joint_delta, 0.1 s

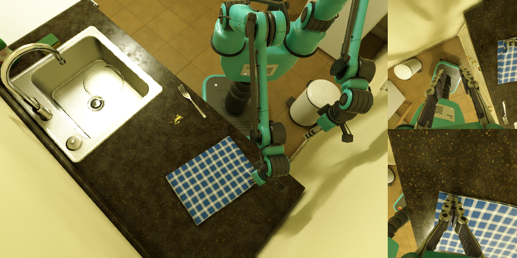R joints -6 51 121 0 90 -26, 686 -107 201, 0 1 -100, 54 -84 0, 0. L joints -10 19 116 0 90 43, 535 93 341, 0 0 -100, 55 -84 0, 35. Torso joints 203. Camera 857 -402 1220, -36 5 -93, 2 100 4

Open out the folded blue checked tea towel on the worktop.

R500484477500501502521
